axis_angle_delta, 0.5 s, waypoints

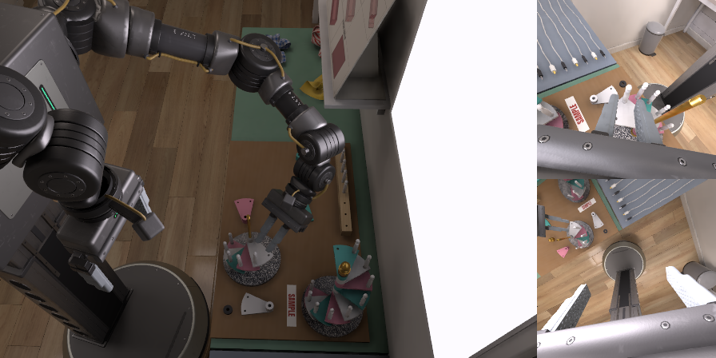R 370 -119 575, 0 0 -100, 0 -100 0, 110. L 500 124 190, -35 -69 -63, -89 45 0, 24. Base. Camera 651 -323 1140, -17 54 -82, 96 29 -1

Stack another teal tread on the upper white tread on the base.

right position: -0.1 0.1 0.0; rotation: -0.80 -0.60 0.07 0.1
left position: -0.7 7.5 -1.0; rotation: 0.15 -0.03 0.99 32.3; gripper: 3.6
base: 0.0 0.0 0.0
